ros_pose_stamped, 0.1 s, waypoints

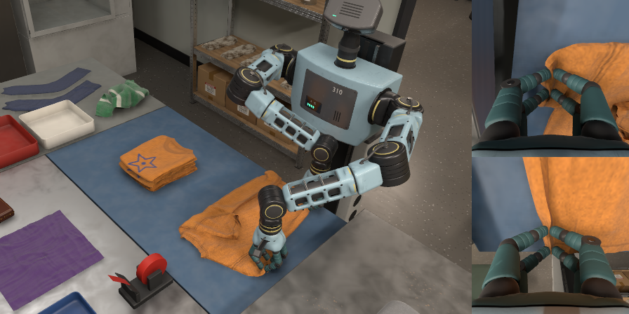R 274 117 14, 0 0 -100, 0 -100 0, 0, tips 19 -10 128, 19 6 127, -19 9 128, -19 -7 128. L 564 182 16, -2 6 -100, 30 -95 -6, 0, tips 19 10 129, 19 -6 128, -19 -8 129, -19 7 129. Base. Camera 1254 651 994, -59 -53 -60, -70 71 7
right_pose: {position: {x: 0.2738, y: 0.1167, z: 0.0138}, orientation: {x: 1.000, y: 0.001, z: 0.001, w: 0.001}}
right_gripper: {position: 0.0000}
right_thumb: {thumb_x: 0.0187, thumb_y: -0.0096, thumb_z: 0.1278}
right_index: {index_x: 0.0186, index_y: 0.0064, index_z: 0.1269}
right_middle: {middle_x: -0.0186, middle_y: 0.0089, middle_z: 0.1278}
right_ring: {ring_x: -0.0186, ring_y: -0.0072, ring_z: 0.1278}
left_pose: {position: {x: 0.5643, y: 0.1820, z: 0.0156}, orientation: {x: -0.988, y: -0.154, z: 0.005, w: 0.031}}
left_gripper: {position: 0.0001}
left_thumb: {thumb_x: 0.0188, thumb_y: 0.0104, thumb_z: 0.1288}
left_index: {index_x: 0.0186, index_y: -0.0058, index_z: 0.1277}
left_middle: {middle_x: -0.0186, middle_y: -0.0085, middle_z: 0.1286}
left_ring: {ring_x: -0.0186, ring_y: 0.0072, ring_z: 0.1286}
base: {forward: 0.0000, left: 0.0000, turn_left: 0.000}

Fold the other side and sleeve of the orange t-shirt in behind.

right_pose: {position: {x: 0.2740, y: 0.1164, z: 0.0153}, orientation: {x: 1.000, y: 0.001, z: 0.002, w: 0.001}}
right_thumb: {thumb_x: 0.0187, thumb_y: 0.0124, thumb_z: 0.1148}
right_index: {index_x: 0.0186, index_y: -0.0236, index_z: 0.1049}
right_middle: {middle_x: -0.0186, middle_y: -0.0229, middle_z: 0.1056}
right_ring: {ring_x: -0.0186, ring_y: 0.0248, ring_z: 0.1037}
left_pose: {position: {x: 0.5644, y: 0.1783, z: 0.0240}, orientation: {x: -0.987, y: -0.159, z: 0.007, w: 0.034}}
left_gripper: {position: 0.0009}
left_thumb: {thumb_x: 0.0187, thumb_y: -0.0125, thumb_z: 0.1148}
left_index: {index_x: 0.0186, index_y: 0.0261, index_z: 0.1027}
left_middle: {middle_x: -0.0186, middle_y: 0.0264, middle_z: 0.1026}
left_ring: {ring_x: -0.0186, ring_y: -0.0268, ring_z: 0.1026}
base: {forward: -0.0001, left: 0.0002, turn_left: 0.000}
